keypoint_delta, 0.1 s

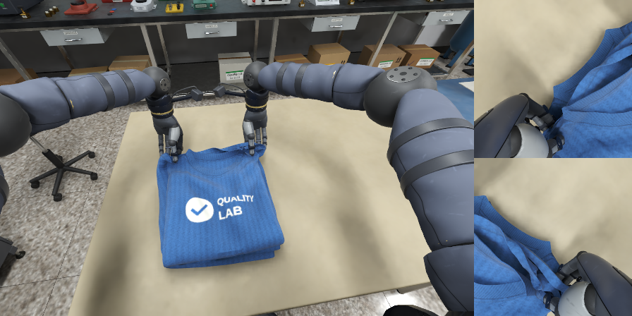R 46 475 443, 9 68 -72, -9 73 68, 2, tips 16 42 122, 20 59 126, 3 59 125, -13 57 122, -28 58 110. L -189 475 414, 0 68 -73, 0 -73 -68, 4, tips 20 -41 122, 21 -61 125, 4 -60 124, -12 -58 122, -28 -59 109. Base. Head -7 49. Camera 546, 0 75 66, 100 0 0

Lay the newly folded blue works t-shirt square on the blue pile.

R500498498502483484498518517t499482502i502508500m501509500r500508499l500508500 L500498498500485486500516515t493517502i501494500m500494500r500492500l499493500 E500500
